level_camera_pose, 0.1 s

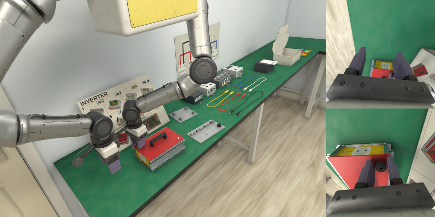R -175 611 729, 0 100 0, -73 0 68, 30. L -244 536 538, 1 100 0, -64 0 77, 60. Base. Camera 694, -5 52 86, 100 10 0
R456653432500600500427500568030 L439634385501600500436500577060 B500500500

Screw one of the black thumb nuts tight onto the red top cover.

R456653432500600500404500527030 L439634385501600501436500577060
